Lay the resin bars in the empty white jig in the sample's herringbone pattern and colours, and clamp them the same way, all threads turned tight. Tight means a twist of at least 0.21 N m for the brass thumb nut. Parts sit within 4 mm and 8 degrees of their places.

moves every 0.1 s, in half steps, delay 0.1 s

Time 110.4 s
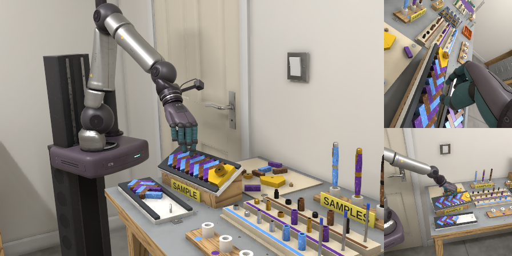C512 R497574528500600500549500413014t515526625i516567626m506544574r490540566l478539560e429479608

R557478540501452498500
R557486540501452498500
R557494540501450498500
R557502540500450500500
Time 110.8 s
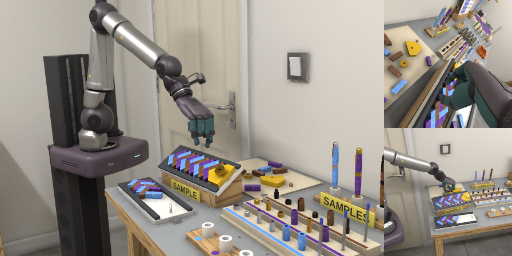C512 R505571534500600500569500428014t515526625i516567626m506544574r490540566l478539560e427479606

R557508540500450500500
R557514540500452500500
R557518540501452498500
R557522540501450498500
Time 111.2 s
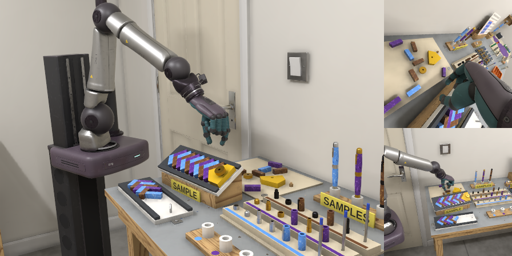C512 R517574542499600500589500454014t515526625i516567626m506544574r490540566l478539560e432480602

R557524540501450498500
R557526540500450500500
R557524540500452500500
R557524540501452498500e546520470
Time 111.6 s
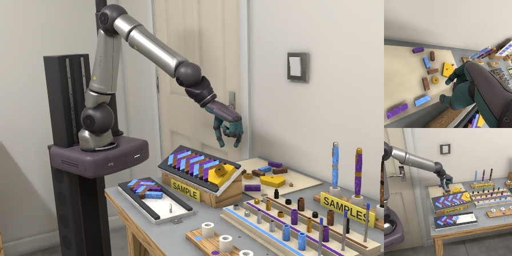C512 R527578549499600500598501482014t515526625i516567626m506544574r490540566l478539560e439482596

R557524540501450498500
R557524540501450498500
R557524540501450498500
R557524540501452498500
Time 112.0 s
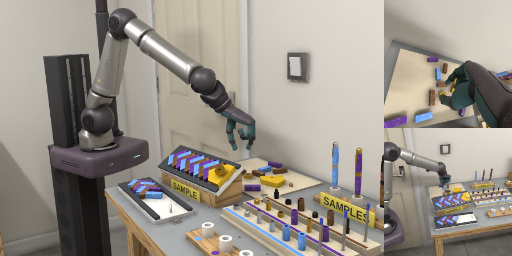C512 R538582556500600500599500511014t515526625i516567626m506544574r490540566l478539560e447486591

R557524540500452500500
R557524540500452500500
R557524540500452500500
R557524540501452498500
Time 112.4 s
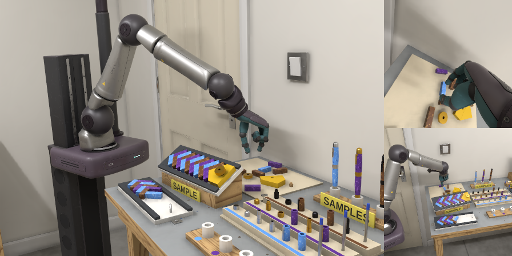C512 R548587563499600500592501539014t515526625i516567626m506544574r490540566l478539560e456492585

R557526540501452498500
R557530540501452498500
R555538539500450500500
R545534532500460500500
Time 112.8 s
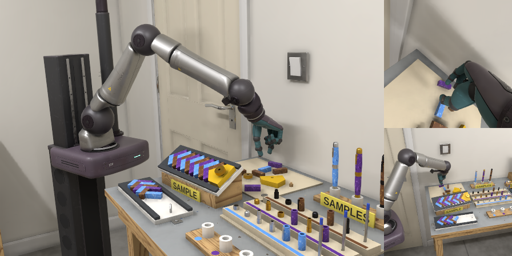C512 R558592570500600500577500564014t515526625i516567626m506544574r490540566l478539560e467501580

R526522520501476498500
R509508508501490498500
R500500500
hold
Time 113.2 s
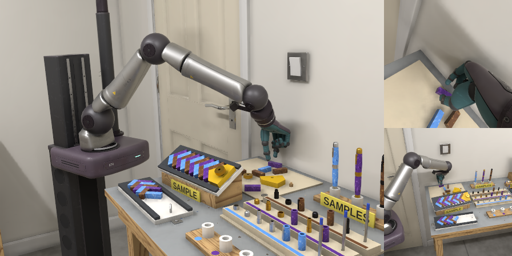C512 R562595572500600500569500572014t515526625i516567626m506544574r490540566l478539560e471506579

hold
R498516499
R497532501t500506500i500495500
R496534500
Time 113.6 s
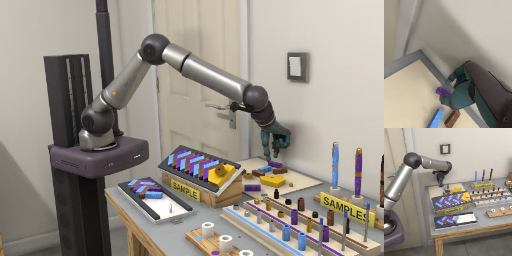C512 R562598572500600500569500572012t515528625i516566626m506544574r490540566l478539560e472507578

R496522500t500506500i500494500
Rt500506500i500494500
Rt500505500i500494500
R498500499t500502499i500497499
